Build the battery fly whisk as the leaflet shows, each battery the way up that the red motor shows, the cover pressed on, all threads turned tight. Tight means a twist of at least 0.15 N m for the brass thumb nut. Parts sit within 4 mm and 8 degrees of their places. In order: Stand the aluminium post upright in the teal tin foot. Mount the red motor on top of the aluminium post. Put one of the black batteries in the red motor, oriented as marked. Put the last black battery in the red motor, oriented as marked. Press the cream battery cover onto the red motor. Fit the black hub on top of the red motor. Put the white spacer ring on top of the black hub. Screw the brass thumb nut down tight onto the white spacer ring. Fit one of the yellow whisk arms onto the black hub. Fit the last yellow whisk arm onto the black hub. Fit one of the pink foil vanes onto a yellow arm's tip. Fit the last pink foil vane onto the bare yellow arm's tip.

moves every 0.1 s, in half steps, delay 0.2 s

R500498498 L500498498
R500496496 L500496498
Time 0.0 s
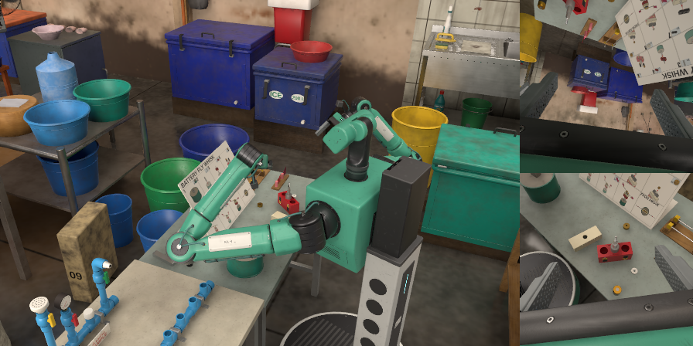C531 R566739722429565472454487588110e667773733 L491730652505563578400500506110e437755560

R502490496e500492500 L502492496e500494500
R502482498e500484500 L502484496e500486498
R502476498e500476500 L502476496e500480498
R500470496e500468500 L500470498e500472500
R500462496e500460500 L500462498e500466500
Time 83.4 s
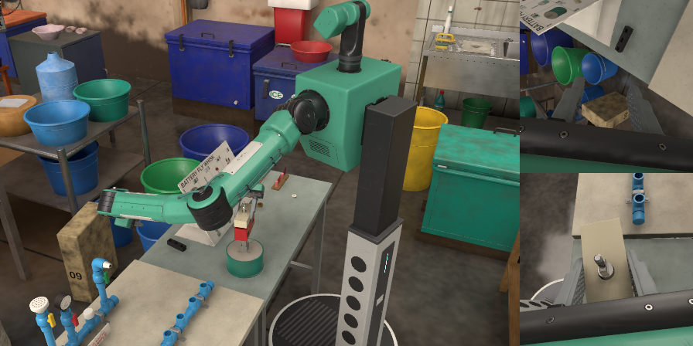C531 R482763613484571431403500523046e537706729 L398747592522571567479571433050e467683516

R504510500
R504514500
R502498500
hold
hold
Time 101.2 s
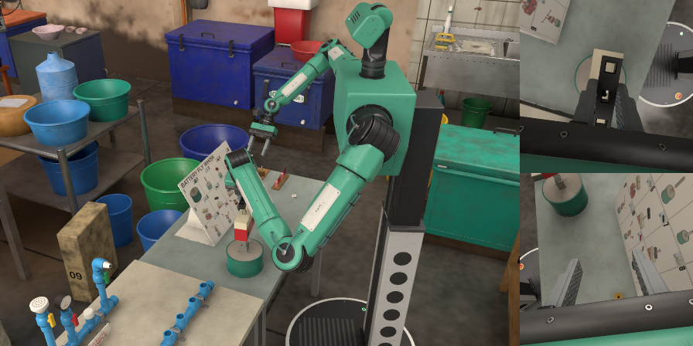C531 R492747710468571437411501546060e579660782 L484746616508593535598500478021e523729522

L502510496
L502510498
L504510498
L504508498
L502510498
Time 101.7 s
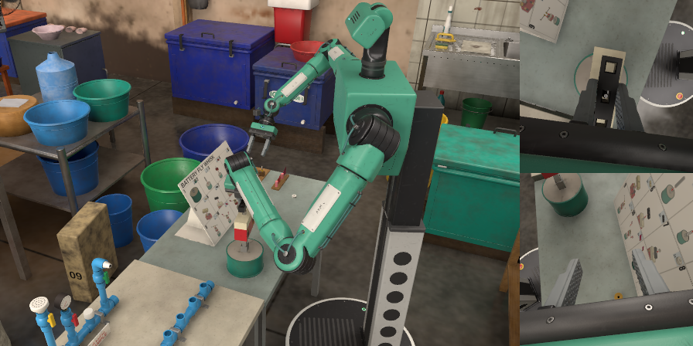C531 R492747710468571437411501546060e579660782 L484749616508593535598500478021e524730521

L502510498
L502510498
L502510496
L502510498
L502510498
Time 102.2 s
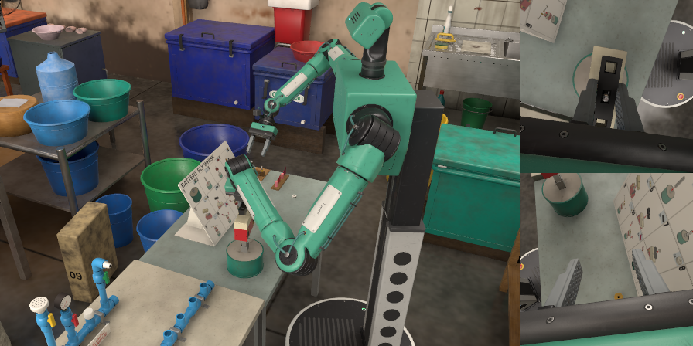C531 R492747710468571437411501546060e579660782 L484752616508593535598500478021e525730521

L502508498
L502508498
L502498498
hold
hold
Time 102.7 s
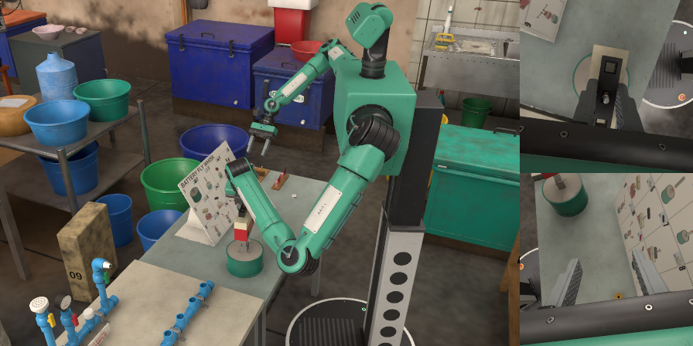C531 R492747710468571437411500546060e578660782 L484754616508593535598500478021e526731521

hold
hold
hold
L502498496500500500515
hold
L502498498
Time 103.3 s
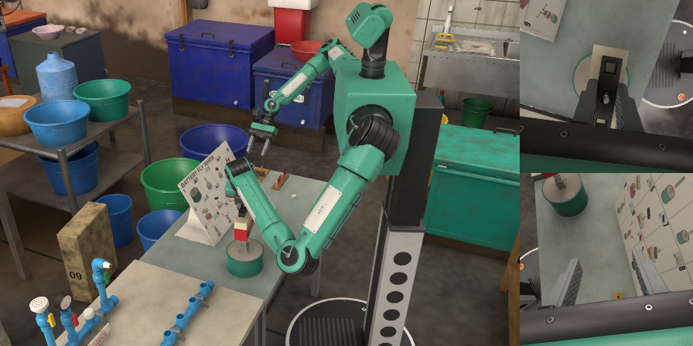C531 R492747710468571437411501546060e579660782 L484754616508593535598500478021e526731521

hold
hold
hold
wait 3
Re502510500 Le498500504
hold
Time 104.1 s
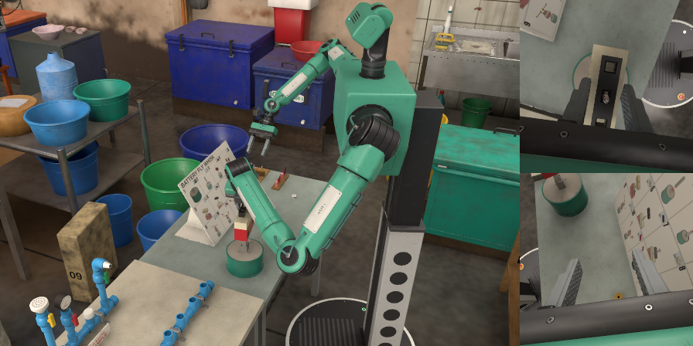C531 R492747710468571437411501546060e579660782 L484754616508593535598500478036e526731521

hold
Re504508498
hold
hold
Re504510500 Le498496502
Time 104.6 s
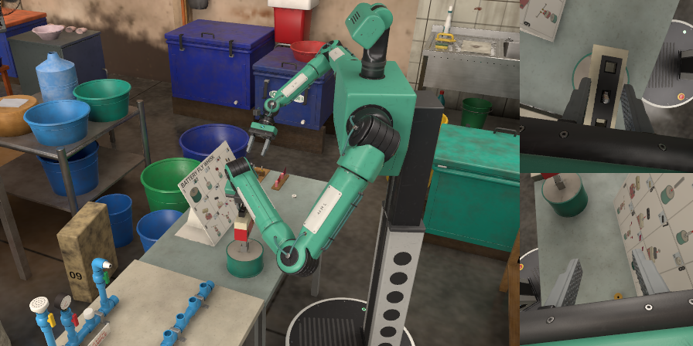C531 R492747710468571437411500546060e579661782 L484754616508593535598500478036e526731521

hold
hold
R502498498e506512498
Re508512500
R504500498500502500500
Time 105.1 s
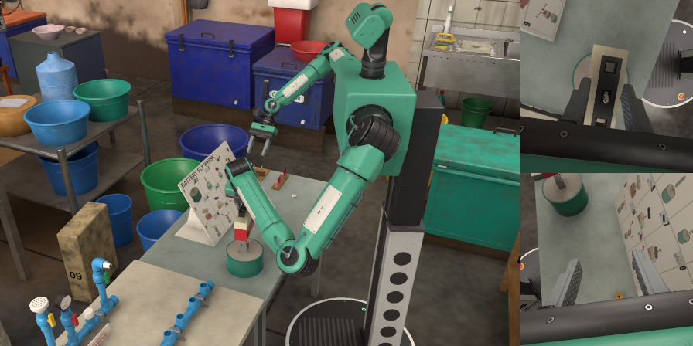C531 R492747710468571437411500546060e581662782 L484754616508593535598500478036e526731521

R502498500e506514498
Re508516498
hold
Re506516498
hold
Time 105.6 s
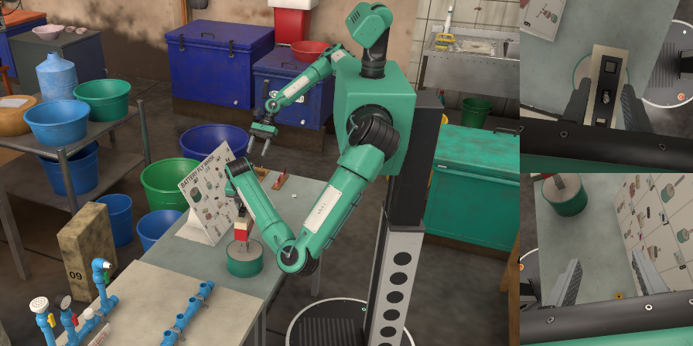C531 R492747710468571437411500546060e583665782 L484754616508593535598500478036e526731521

Re512522498
Re514528496
R504500500e518530496
Re518534494
Re518540492 L502500498
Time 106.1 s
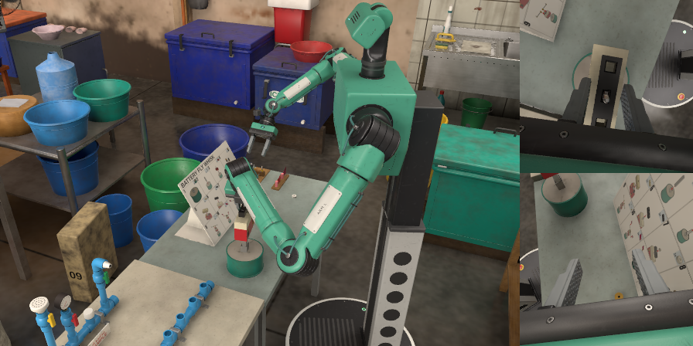C531 R492747710468571437411500546060e585669782 L484754616508593535598500478036e526731521

Re524546490
R504498500e528554486
Re530560482
Re528566478
Re528572472
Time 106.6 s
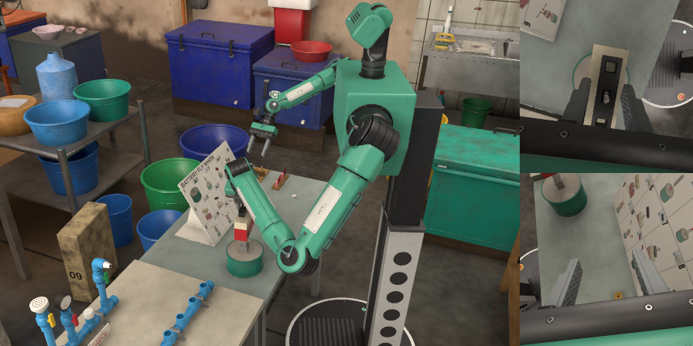C531 R492748710468571437411500546060e591679779 L484754616508593535598500478036e526731521

R502498498e526576468
Re524576464
R502498498500502500500e522578458
R504498498e520574456 L502496498
R514504504500506500500e528546468 L502490496
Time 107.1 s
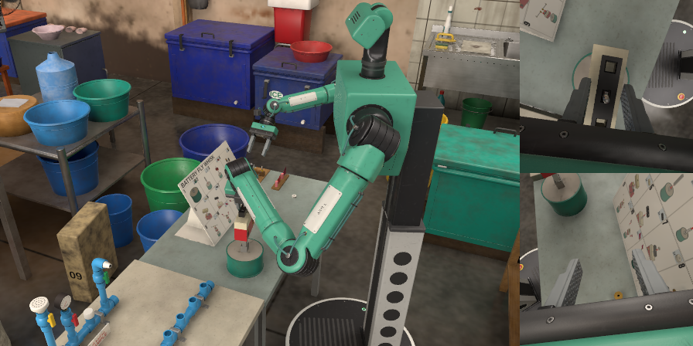C531 R492748710468571437411500546060e599697772 L484754616508593535598500478036e526731521

R526512510500514500500e542516480 L500480492
R544528518500528500500e574504476 L500462486
R562540528500540500500e606504460 L500448480500498500500
R574550534502548500500e622508440 L502446460502494498500
R578558536502554500495 L500454438508490498500
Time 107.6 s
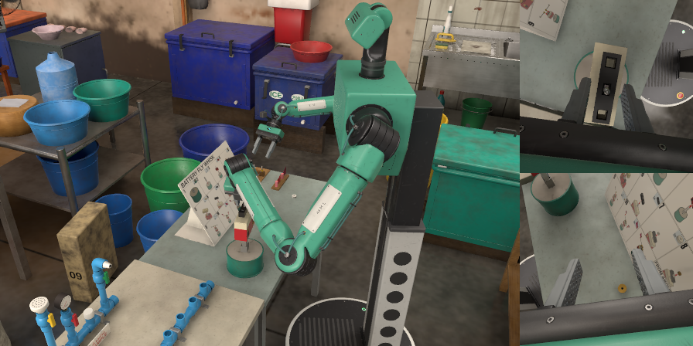C531 R499752713459570442419501559060e611707763 L484749614508593535598500478036e525730520

R576564536502556500500 L502474418512484498500
R572568534502556500500 L504496406514478498505
R568576534502554500500 L504508400516476498500
R564582534502556500493 L504512400518476500500
R558586534500556498500 L502512400518476500500
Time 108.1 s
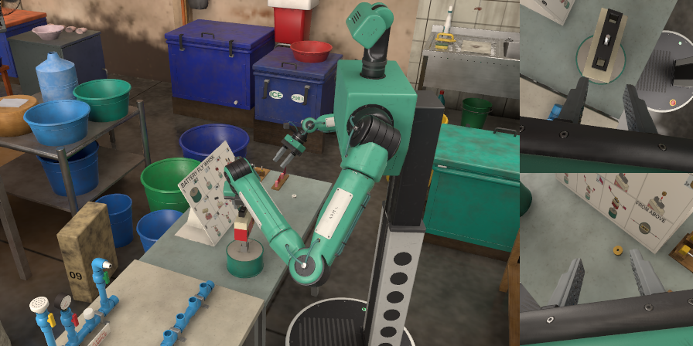C531 R518769722436570469457500590055e643711740 L484741595504590544600499492041e533726505

R556588530500554498500 L502510400516476500500
R552592528502554500500 L502510400516476502500
R548596526502554500500 L502510400516476504509
R542594522502550500500 L502510400516476504500e596458450
R538586518500546500500 L502508402516476504500e592460460
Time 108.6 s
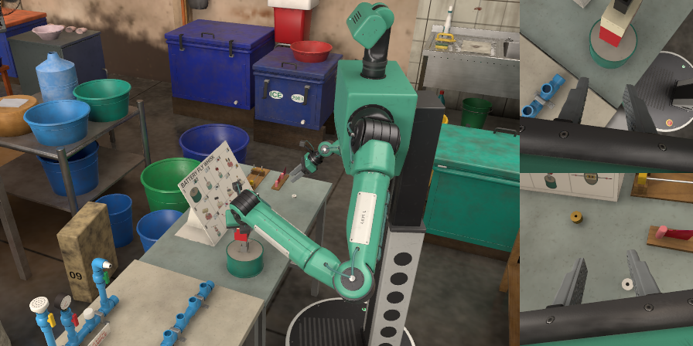C531 R532793731429570504506500600048e655722702 L484745568492581557599500515041e558718484

R528568514500536498500 L502508408514476504500e584464470
R520546510500524498500 L500508414512478504500e572474482
R510524506500512500500 L500506436510484504500
L502504458506490504500
L502500482502494502500
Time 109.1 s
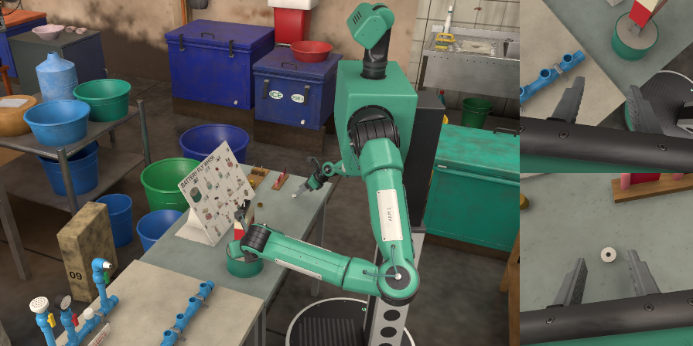C531 R540811735434571527538500592048e647731673 L484747543476572565594500535050e582708473

hold
hold
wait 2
R500500502
R500500504 L502498506
R500502506
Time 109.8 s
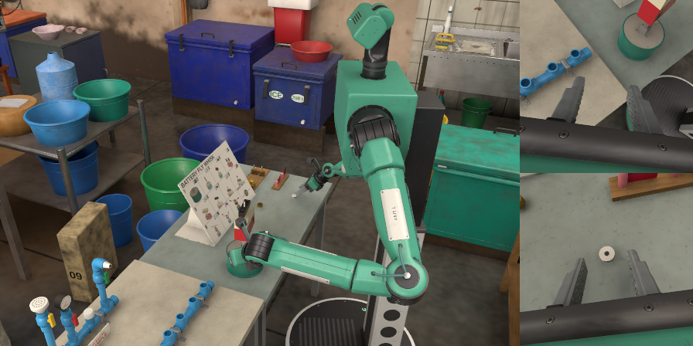C531 R540811735435570527539500592048e646732672 L484747539473571565592500538050e586707473

L500498506
R500500502
hold
hold
R496504504500502500500
R486510506
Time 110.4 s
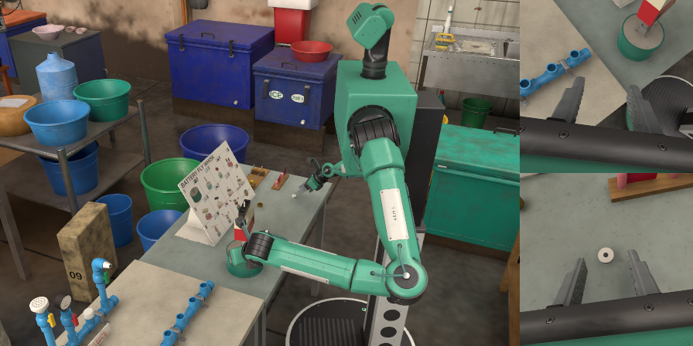C531 R540811736434570527539500592048e646732673 L484748540473571565592500538050e586707473

R478518506
R474526508
R480528508
R486522508
R494512504
